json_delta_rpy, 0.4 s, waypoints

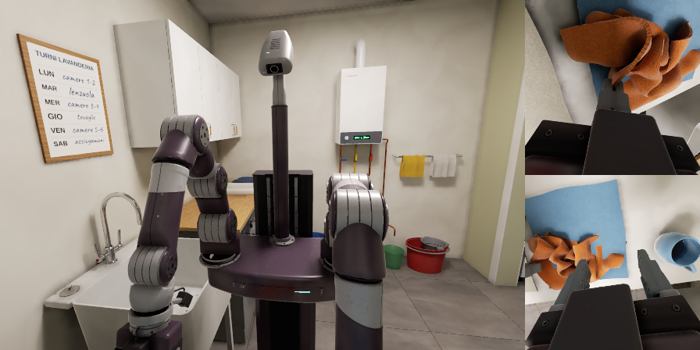R 442 -187 1042, 28 0 -96, 0 -100 0, 69. L 427 51 887, -4 -44 -90, -30 -85 43, 3. Base. Camera 714 70 1484, -97 -17 -19, -16 99 -3

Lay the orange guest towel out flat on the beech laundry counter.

{"right": {"position": {"x": 0.1, "y": -0.2, "z": 0.6}}, "left": {"position": {"x": -20.9, "y": -29.1, "z": 158.0}, "rotation": {"roll": 17.9, "pitch": -8.6, "yaw": -11.1}, "grip": 0.00}}
